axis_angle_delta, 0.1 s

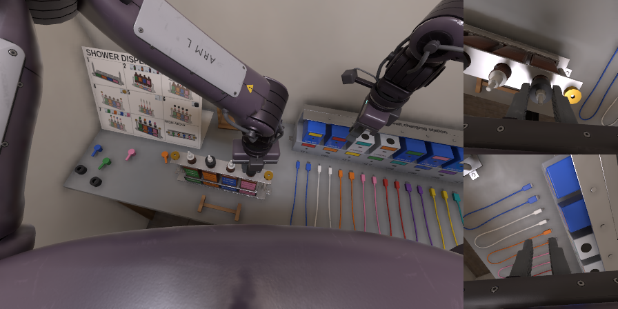R 429 -335 227, 0 0 -100, 84 -55 0, 22. L 365 -64 151, 0 0 -100, -2 -100 0, 31. Base. Camera 121 -4 679, 48 0 -88, -1 -100 0

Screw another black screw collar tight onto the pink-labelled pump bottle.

right position: 0.0 0.0 0.0; rotation: -1.00 -0.02 -0.04 0.1
left position: 0.0 0.0 0.0; rotation: -0.19 -0.91 0.38 0.1; gripper: 4.6
base: 0.0 0.0 0.0
